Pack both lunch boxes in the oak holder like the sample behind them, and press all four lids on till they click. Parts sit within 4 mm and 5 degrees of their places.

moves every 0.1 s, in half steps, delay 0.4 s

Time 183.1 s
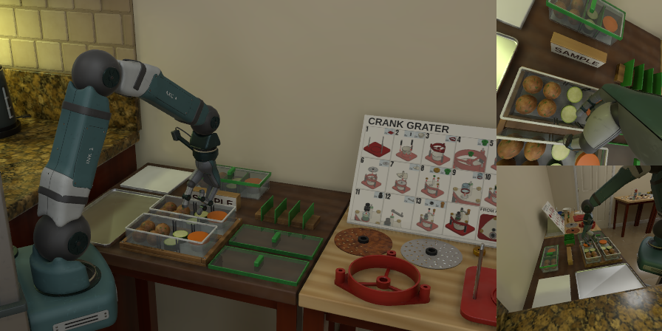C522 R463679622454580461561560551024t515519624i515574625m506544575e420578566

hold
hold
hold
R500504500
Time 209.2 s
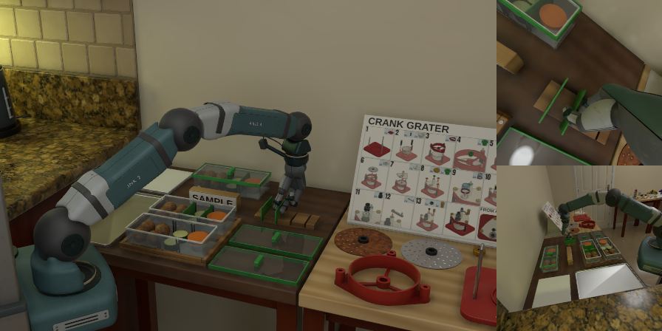C522 R520689634467580449543560567000t541554615i521545620m505540564e458615586

Rt489495502i500501500
hold
Rt490498502
R499498498t494499501i500502501
R501484497
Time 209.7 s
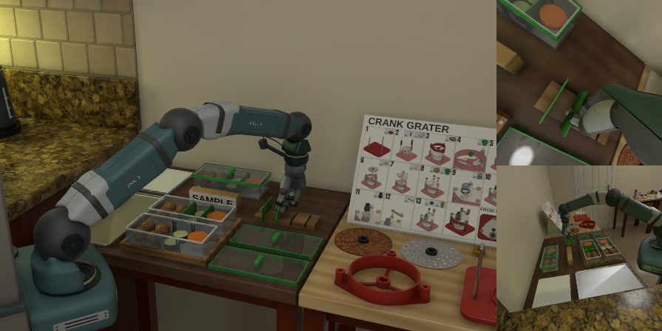C522 R520689634467580449543560567000t536553616i520545620m505540564e458615586

R502466499
R500442500
R492430497
R462436481502500499500
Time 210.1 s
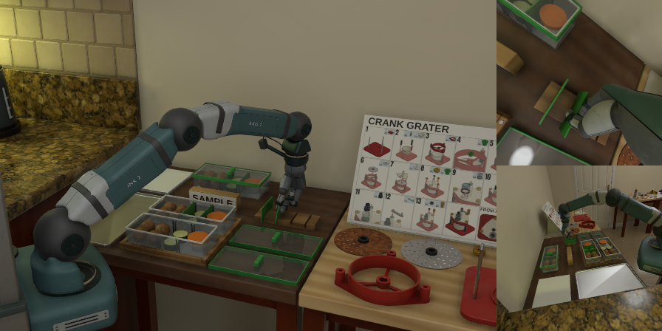C522 R519689634467580449543560567000t536552615i520544619m505540564e457614586

R431452466501500497500
R410470456503500497500
R404486453
R404496452501500497500
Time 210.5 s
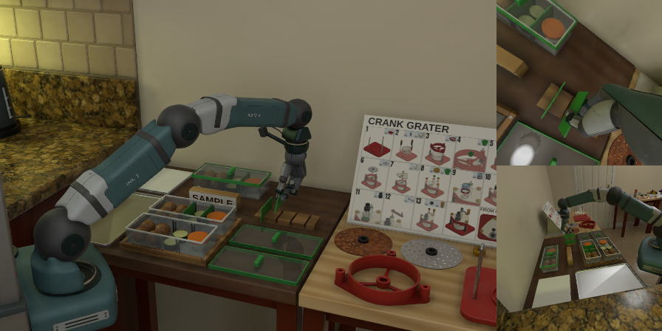C522 R518677634467580450543560567000t536552615i520544619m505540564e454607584

R404498452503500497500
R401496451
R402496452502500499500
R404498452502500499500
